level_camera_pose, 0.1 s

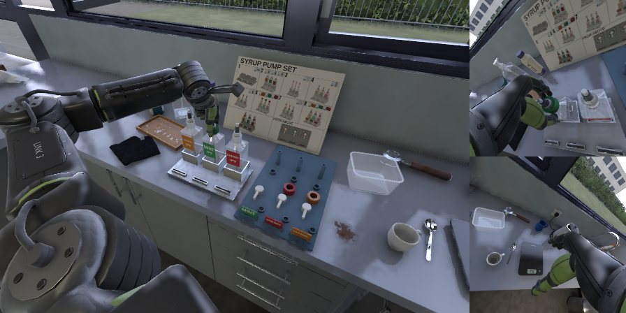R 492 206 209, 0 100 0, 74 0 67, 96, tips 15 -12 123, 21 106 124, 4 106 125, -13 107 122, -28 104 102. L -71 406 606, 0 100 0, -9 0 -100, 39, tips 15 -19 124, 24 -74 125, 6 -74 125, -10 -40 66, -22 -39 59. Base. Head 48 41. Camera 578, 0 66 76, 100 0 0
R623552302500600500574500567096t500500500i500500500m500500500r500500500l500500500 L482601401500600500491500400039t500500500i500500500m500500500r500500500l500500500 B500500500 E500500

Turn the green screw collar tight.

L482601402500600500537500407039r500500499l501500501
